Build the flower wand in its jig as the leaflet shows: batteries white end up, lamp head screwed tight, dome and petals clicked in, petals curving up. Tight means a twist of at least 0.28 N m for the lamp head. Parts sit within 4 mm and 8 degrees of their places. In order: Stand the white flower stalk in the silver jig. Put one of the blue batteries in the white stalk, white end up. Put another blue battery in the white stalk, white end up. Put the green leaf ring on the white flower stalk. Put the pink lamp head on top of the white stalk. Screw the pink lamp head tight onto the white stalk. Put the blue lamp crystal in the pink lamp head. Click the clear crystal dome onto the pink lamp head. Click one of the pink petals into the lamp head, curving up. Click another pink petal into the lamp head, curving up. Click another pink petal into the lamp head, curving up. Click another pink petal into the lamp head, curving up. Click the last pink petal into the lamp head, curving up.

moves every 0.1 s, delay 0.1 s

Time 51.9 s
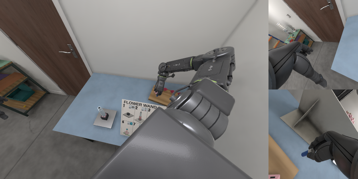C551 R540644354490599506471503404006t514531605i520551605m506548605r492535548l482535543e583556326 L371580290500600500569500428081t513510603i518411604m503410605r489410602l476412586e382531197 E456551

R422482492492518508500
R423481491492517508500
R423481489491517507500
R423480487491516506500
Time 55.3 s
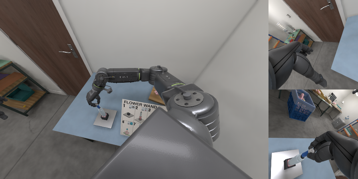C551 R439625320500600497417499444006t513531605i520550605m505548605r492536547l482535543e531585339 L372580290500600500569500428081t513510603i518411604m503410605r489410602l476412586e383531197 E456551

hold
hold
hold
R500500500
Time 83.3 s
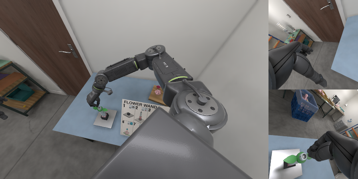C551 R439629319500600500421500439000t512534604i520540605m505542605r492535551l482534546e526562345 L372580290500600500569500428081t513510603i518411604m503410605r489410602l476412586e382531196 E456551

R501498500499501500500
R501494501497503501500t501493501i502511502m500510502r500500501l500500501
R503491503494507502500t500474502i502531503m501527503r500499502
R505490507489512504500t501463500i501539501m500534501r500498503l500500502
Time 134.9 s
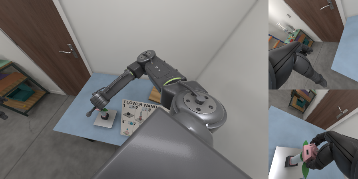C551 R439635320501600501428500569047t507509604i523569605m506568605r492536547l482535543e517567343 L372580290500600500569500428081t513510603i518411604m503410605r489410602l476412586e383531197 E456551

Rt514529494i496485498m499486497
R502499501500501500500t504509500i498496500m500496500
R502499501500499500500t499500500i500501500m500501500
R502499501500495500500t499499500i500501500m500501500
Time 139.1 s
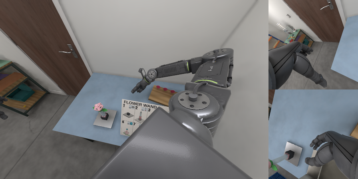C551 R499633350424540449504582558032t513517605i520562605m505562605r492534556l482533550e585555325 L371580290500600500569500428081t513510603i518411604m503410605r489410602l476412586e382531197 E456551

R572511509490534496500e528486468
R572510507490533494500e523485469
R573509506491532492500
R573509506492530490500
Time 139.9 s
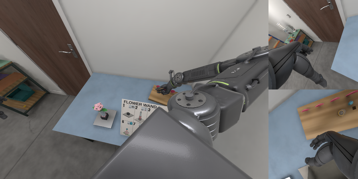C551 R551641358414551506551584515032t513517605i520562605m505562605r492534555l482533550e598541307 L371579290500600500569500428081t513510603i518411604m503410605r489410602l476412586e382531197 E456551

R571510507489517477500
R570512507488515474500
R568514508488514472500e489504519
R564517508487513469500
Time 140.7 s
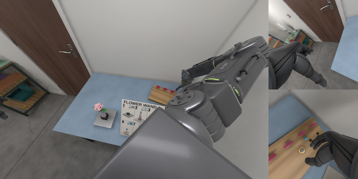C551 R597653363466594508589535471032t513517605i520562605m505562605r492534555l482533550e590547319 L371580290500600500569500428081t513510603i518411604m503410605r489410602l476412586e382531197 E456551

R520532504492508470500
R510532502495505479500
R503530500498503488500
R500523499500501494500
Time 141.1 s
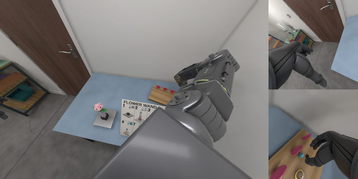C551 R605662364495600500592505462032t513517605i520562605m505562605r492534555l482533550e584559325 L371580290500600500569500428081t513510603i518411604m503410605r489410602l476412586e382531197 E456551

hold
hold
hold
hold
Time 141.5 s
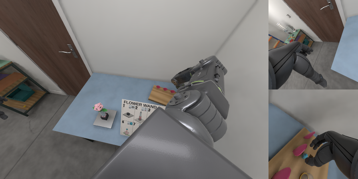C551 R605668364500600500592500461032t513517605i520562605m505562605r492534555l482533550e581565327 L371580290500600500569500428081t513510603i518411604m503410605r489410602l476412586e382531197 E456551

hold
hold
R499500499
R498499499
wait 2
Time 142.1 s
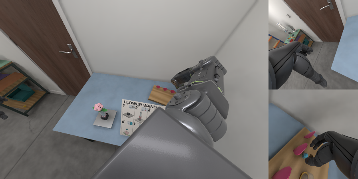C551 R605668364500600500592500461032t513517605i520562605m505562605r492534555l482533550e581565327 L371580290500600500569500428081t513510603i518411604m503410605r489410602l476412586e382531197 E456551

hold
R500501498
R501507497
R501515497
R500518497
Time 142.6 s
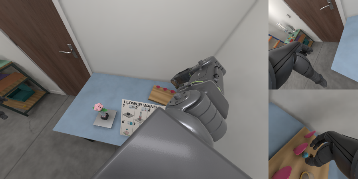C551 R605671364500600500592500461032t513517605i520562605m505562605r492534555l482533550e580567327 L371580290500600500569500428081t513510603i518411604m503410605r489410602l476412586e382531197 E456551

R500518498t500504500i500498500m500497500
R500514498500500500500t500506500i500496500m500495500
R500510499i500496500m500495500
R499506499t500505500i500496500m500495500
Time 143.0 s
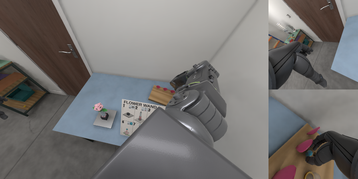C551 R605676364500600500592500461025t513521605i520559605m505558605r492534555l482533550e578571327 L371580290500600500569500428081t513510603i518411604m503410605r489410602l476412586e382531197 E456551

R500503499t500505500i500496500m500495500
Rt500505500i500496500m500495500
Rt500505500i500496500m500495500
Rt500505500i500496500m500495500
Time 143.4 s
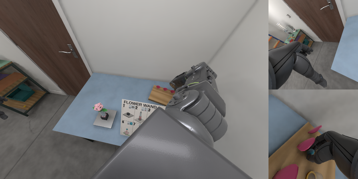C551 R605677364500600500592500461013t513527605i520554605m505552605r492534555l482533550e577573328 L371580290500600500569500428081t513510603i518411604m503410605r489410602l476412586e382531197 E456551

Ri500496500m500495500
Rt500503499i500499500m500499499
Rt500508497i499498499m500497498l500500499
Rt501513495i499496498m500495497r500500498l501500498
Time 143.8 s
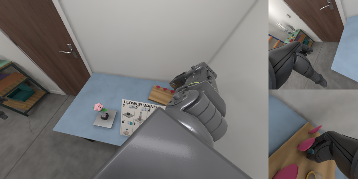C551 R605677364500600500592500461011t513528605i520553605m505550605r492534555l482533550e577573328 L371580290500600500569500428081t513510603i518411604m503410605r489410602l476412586e382531197 E456551

R500498499t501515495i499494498m499493497
R500495499t501513496i499493498r500500497l501500498
R500489499l501500498
R500480499r500500498
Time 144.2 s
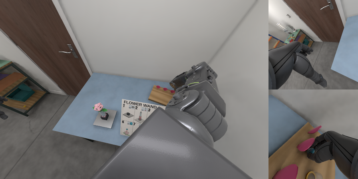C551 R605676364500600500592500461008t513530604i520553605m504549605r492534552l483533548e578572327 L371580290500600500569500428081t513510603i518411604m503410605r489410602l476412586e382531197 E456551

R498472499499497501500r500500498l500500498
R491467499495489504500
R482465498490480508500t500512496r500500498l500500498
R468468498486471512500
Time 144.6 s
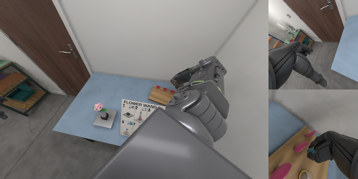C551 R603668364498600497594501467008t513530604i520553605m504549605r492533551l482533546e581565327 L371580290500600500569500428081t513510603i518411604m503410605r489410602l476412586e382531197 E456551

R456471498485466515500r500501498l500501498
R446475497485464516500
R440478496486463517500
R435480495488463517500
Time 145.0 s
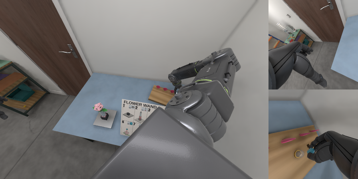C551 R585657363486596475598517509008t513530604i520553605m504549605r492534548l482534544e586554324 L371580290500600500569500428081t513510603i518411604m503410605r489410602l476412586e382531197 E456551

R433481494490463517500r500501499l500501499
R431481494491464517500
R430481493492464517500
R429481492494464517500
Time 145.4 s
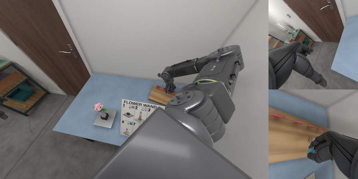C551 R563651361483589458581537545008t513530604i520553605m504549605r492535548l482535543e586552324 L371580290500600500569500428081t513510603i518411604m503410605r489410602l476412586e382531197 E456551

R429481491495463517500i499492498r499501499l500501500
R429481490497463516500
R428481489498464516500
R428481488499464516500
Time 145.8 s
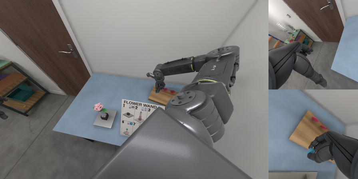C551 R539644358488584447547551571008t513530604i520552605m504549605r491536547l482535543e585554325 L371580290500600500569500428081t513510603i518411604m503410605r489410602l476412586e382531197 E456551

R428481487500464516500
R428481485501464516500
R428480484502464516500
R429480483503464516500e478515515
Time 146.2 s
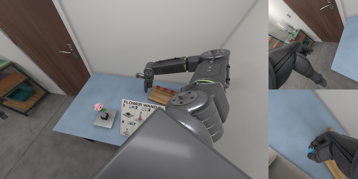C551 R518639354495583445510555583008t512530604i521552605m504549605r491536547l482535543e582557328 L371580290500600500569500428081t513510603i518411604m503410605r489410602l476412586e382531197 E456551

R430479482504464516500e475513516
R430479480505464516500e472515516
R431479478505464515500e469517516
R432479475506464515500e467519515
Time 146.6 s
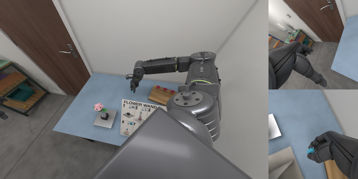C551 R495632349503586449465549580008t512530604i521552605m504549605r491536547l482535543e574562333 L371580290500600500569500428081t513510603i518411604m503410605r489410602l476412586e382531197 E456551

R434479473507464515500e465518514
R436480470508463516500e463516513
R437480468509463516500e461515512
R440481465510463515500e458514511
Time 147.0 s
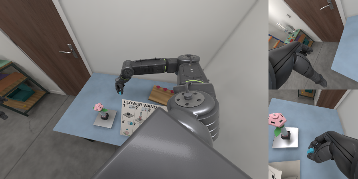C551 R470625340509591460423531556008t512530604i521552605m504549605r491536547l482535543e559569339 L371580290500600500569500428081t513510603i518411604m503410605r489410602l476412586e382531197 E456551

R442482464511463515500e457513509
R446484463512462514500
R451486464512463513500t502511496i498492497
R459489467513465512500
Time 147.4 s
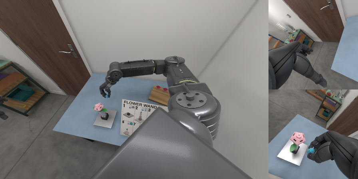C551 R451620328508597477403512520008t512530604i520552605m504549605r491536547l482535543e545574342 L371580290500600500569500428081t513510603i518411604m503410605r489410602l476412586e382531197 E456551

R467493471513469510500
R476497477512473508500
R483500483511477505500t501513496m501496498
R490505490509483504500t501511497i499493498
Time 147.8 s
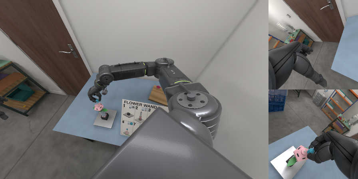C551 R442618321504600492401503490008t513529604i520552605m504549605r491536547l482535543e537575342 L372580290500600500569500428081t513510603i518411604m503410605r489410602l476412586e383531197 E456551

R495510494507488502500t500508497i499495498m501498499
R499513497
R500513498502497501500
Rt501509498
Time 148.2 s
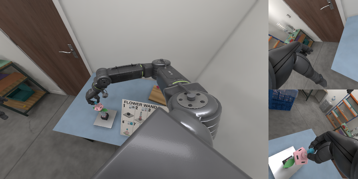C551 R439622320502600500403502477009t513529604i520552605m506549605r491536547l482535543e534577342 L372580290500600500569500428081t513510603i518411604m503410605r489410602l476412586e382531197 E456551

hold
hold
hold
hold
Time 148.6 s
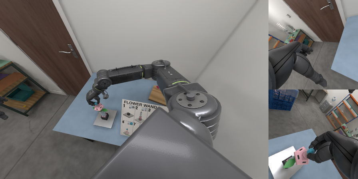C551 R439623320501600500403501476009t513529605i520552605m506550605r491536547l482535543e534578342 L372580290500600500569500428081t513510603i518411604m503410605r489410602l476412586e382531197 E456551

hold
hold
R503500500
hold
hold
R501499499
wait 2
R501501500500500501500
R502503500500500502500
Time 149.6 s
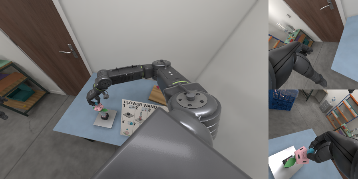C551 R440623320501600500403501476009t513529605i520552605m506550605r491536547l482535543e534578342 L372580290500600500569500428081t513510603i518411604m503410605r489410602l476412586e382531197 E456551

R502504500
R502503499
R501503499
R501504499
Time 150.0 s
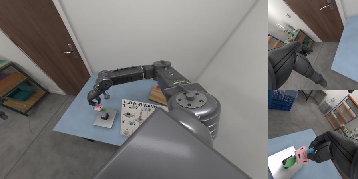C551 R440625320500600500403500476009t513529605i520552605m506550605r491536547l482535543e535578341 L372580290500600500569500428081t513510603i518411604m503410605r489410602l476412586e382531197 E456551

R501504500
R501504500
hold
Rt502509497m500496498
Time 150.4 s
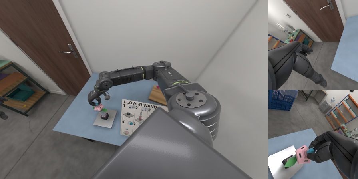C551 R440626320500600500403500476009t513529605i520552605m506550605r491536547l482535543e535579341 L372580290500600500569500428081t513510603i518411604m503410605r489410602l476412586e382531197 E456551

hold
hold
R501501498
R501502498500500501500t501506498i499496499m500497499
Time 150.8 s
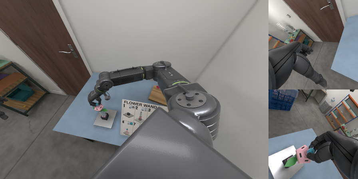C551 R440626320500600500403500476009t514529605i520552605m506549605r491536547l482535543e535579341 L372580290500600500569500428081t513510603i518411604m503410605r489410602l476412586e382531197 E456551

Rt500502500i500498500m500499500
R501500499t500499500i500501500m500501500
R501498500t500499500i500501500m500502500
R501496500t500498500i500502500m500502500
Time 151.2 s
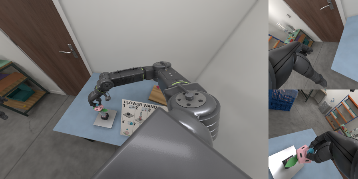C551 R440627320499600500403499476011t514528605i520554605m506550605r491536547l482535543e536579341 L372580290500600500569500428081t513510603i518411604m503410605r489410602l476412586e382531197 E456551

R501488500t500498500i500502500m500503500
R501480499499501500500
R503475501496506500500t500492500i500507500m500508500r500499502l500499502
R506476504491513500500t499487500i500513500m500513500r500499503e509491503
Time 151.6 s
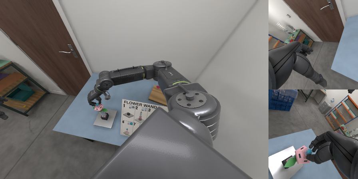C551 R440623320499600500403499477016t514526605i520556605m506553605r491536547l482535543e536578342 L372580290500600500569500428081t513510603i518411604m503410605r489410602l476412586e382531197 E456551

R512485510486523500500t499487500i500513500m500513500r501497504l501498505e518494501
R518494516482530499500i499507500r500499505l500499502e527496499
R526503522480535498500i499501500l501498503e534496497
R533507526480538496500r500501503l501499502e538495495
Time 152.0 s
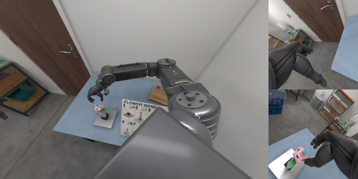C551 R444618323497599484400498504043t513512605i520569605m506567605r492533552l482533547e544575342 L372580290500600500569500428081t513510603i518411604m503410605r489410602l476412586e383531197 E456551

R539511529480539494500i500499500r500500502l501499502
R544513531481539492500r500500502
R547515531483538491500l500500501
R550516531484538490500
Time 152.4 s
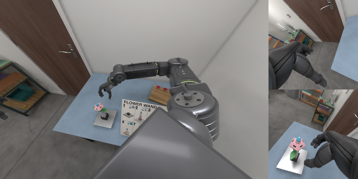C551 R457621333491593464412510547043t513511605i520568605m506567605r492534555l482532549e558572339 L371580290500600500569500428081t513510603i518411604m503410605r489410602l476412586e382531197 E456551

R553517529485537489500
R555518528486537488500
R558518525486536487500
R559518522487536487500
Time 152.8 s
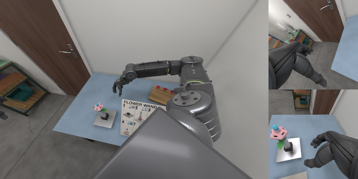C551 R474627342484587453443531576043t513511605i520568605m506567605r492534555l482532550e570567334 L371580290500600500569500428081t513510603i518411604m503410605r489410602l476412586e382531197 E456551

R561518520488536486500
R562518518489536485500
R563517516490536485500
R564517515491536485500
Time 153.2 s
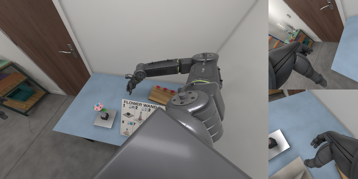C551 R495633349476582449484549586043t513511605i520568605m506567605r492534555l482532550e579560330 L371580290500600500569500428081t513510603i518411604m503410605r489410602l476412586e382531197 E456551

R564517513492536484500
R565516512492536484500
R565516510493536483500
R565515510494536483500
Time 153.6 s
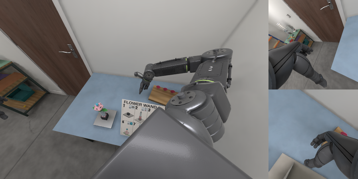C551 R516639354468582452529556577043t513511605i520568605m506567605r492534555l482532550e584554326 L371580290500600500569500428081t513510603i518411604m503410605r489410602l476412586e382531197 E456551

R565515509495536483500
R565515508496536483500
R565514507497536482500
R565514506498536482500
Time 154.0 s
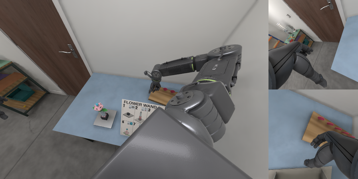C551 R538645358466585461568551552043t513511605i520568605m506567605r492534555l482532550e586551324 L371580290500600500569500428081t513510603i518411604m503410605r489410602l476412586e382531197 E456551

R564514505499536481500
R562514505500536481500
R561514504501537481500
R560514503503537481500
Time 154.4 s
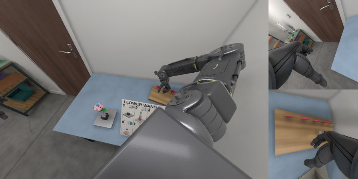C551 R560650360470592474592535516043t513511605i520568605m506568605r492534555l482532550e587551324 L371580290500600500569500428081t513510603i518411604m503410605r489410602l476412586e382531197 E456551

R557514502504538480500
R554515501505538480500
R547516501506537481500
R539516500506535482500
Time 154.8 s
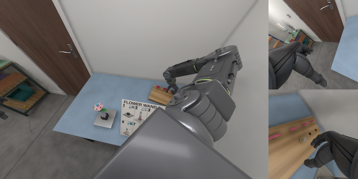C551 R580655362483598488596514474043t513511605i520568605m506568605r492534555l482532550e585555325 L371580290500600500569500428081t513510603i518411604m503410605r489410602l476412586e382531197 E456551

R529517499507531485500
R520518499506526487500
R511521498504517492500
R504522498502509496500
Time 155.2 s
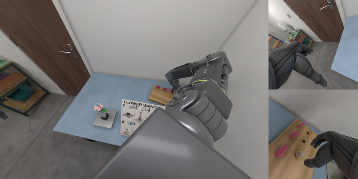C551 R590661362498600499582501442043t513511605i520568605m506568605r492534555l482532550e582563327 L371580290500600500569500428081t513510603i518411604m503410605r489410602l476412586e382531197 E456551

R500517498
hold
hold
hold
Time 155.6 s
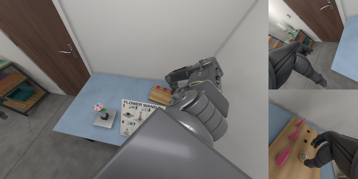C551 R591666362500600499579500438043t513511605i520568605m506568605r492534555l482532550e580567327 L371580290500600500569500428081t513510603i518411604m503410605r489410602l476412586e382531197 E456551

R500499499
hold
R500503499
R500511499501500499500
R500517499e490512503
